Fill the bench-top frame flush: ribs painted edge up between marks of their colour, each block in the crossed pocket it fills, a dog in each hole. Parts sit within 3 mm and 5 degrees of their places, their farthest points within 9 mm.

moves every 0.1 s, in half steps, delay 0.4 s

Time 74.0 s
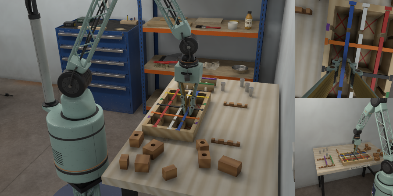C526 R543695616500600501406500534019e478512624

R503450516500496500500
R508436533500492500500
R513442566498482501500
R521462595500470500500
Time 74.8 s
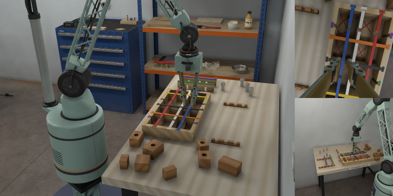C526 R545682623501600500404501528024e468507629

R525502625504436501500
R527504624504436501500
R527502624506434500500
R527502624506434500500
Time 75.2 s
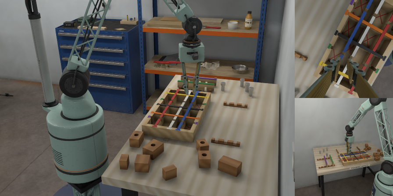C526 R550680647500600498400500495024e471508641

R528502626506436500500
R528502628504440501500
R528504626504444501500
R527504624504448501500
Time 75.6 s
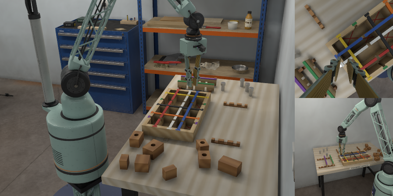C526 R556680672500600498412499452024e475512653

R524506617506456498500
R525508606506464498500
R520518586506476498500
R515528567504486501500
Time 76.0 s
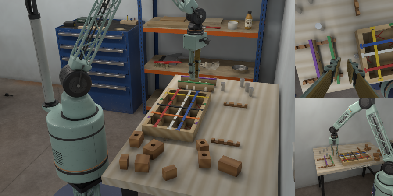C526 R561680698499600498441498420024e481517666

R508532542
R505526520
R501516504
hold
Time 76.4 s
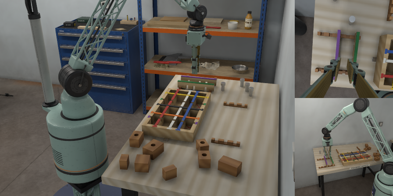C526 R566681719500600498463498407024e485522677

hold
hold
R500512500
R499524503
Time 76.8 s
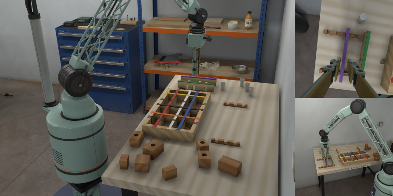C526 R567686724499600499466499406024e489526681

R499534503
R500534500
R502528499
R500520500
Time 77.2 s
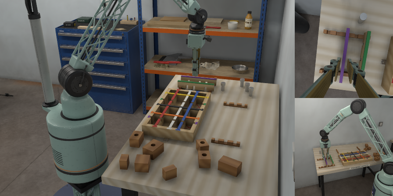C526 R567687724500600500466500406024e489526681

hold
hold
hold
R500500500
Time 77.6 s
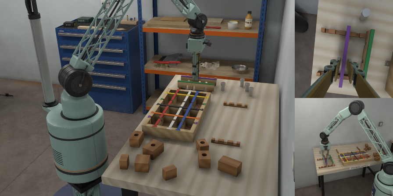C526 R567694724499600500466499406024e492529683

R500500500500500500476
R500502500
hold
hold
hold
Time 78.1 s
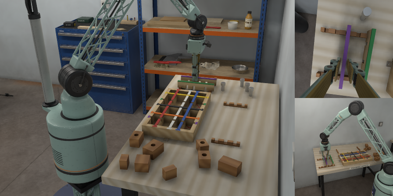C526 R567695725500600500466500406024e492529683

hold
R500500500
R500484500
R499464498
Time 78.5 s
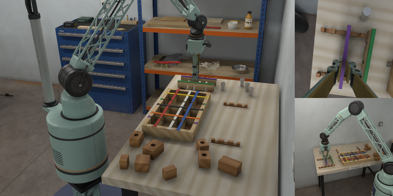C526 R567695725500600500466500406011e493529683

R498436494
R495422485
R484424455500500500500
R471438425
R462464399
R457482386
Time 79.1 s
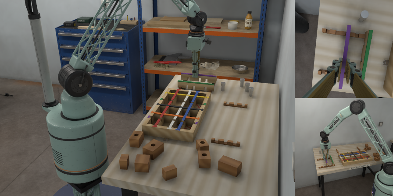C526 R567688724500600500466500406011e489526681

R455496378
R452500377
R452502377
R453500379
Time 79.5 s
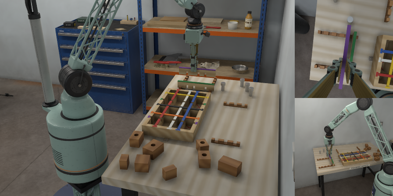C526 R562676711501600501466502406011e479516670

R455500378
R453500379
R455500378
R453500379
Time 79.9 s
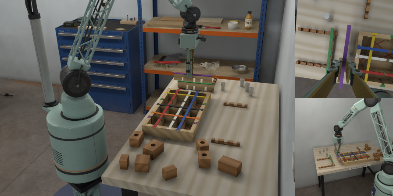C526 R552675686501600502466502406011e470510657

R452500377
R453500379
R454500376
R454502376
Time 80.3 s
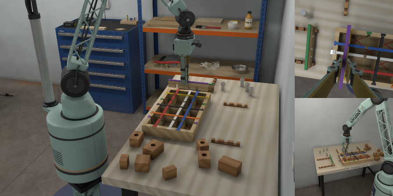C526 R543675661501600503466503406011e462505645

R454500376
R455502378
R456504382
R459508389
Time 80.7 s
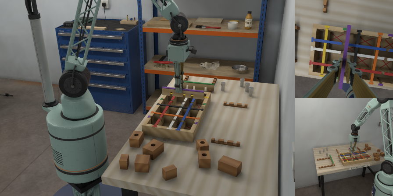C526 R533675636501600503466503406011e454502634

R465516408
R473524429
R485526457
R493524479
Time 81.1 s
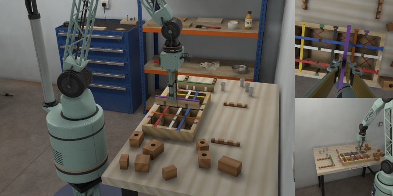C526 R524675612501600503466503406011e448500625

hold
R502506499
hold
hold
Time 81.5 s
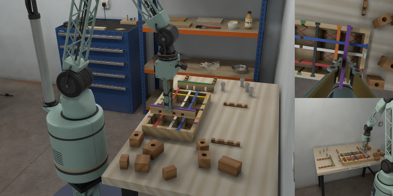C526 R518679597501600502465502406011e449501619

hold
R500502500
R500506500502500499500
R500510500
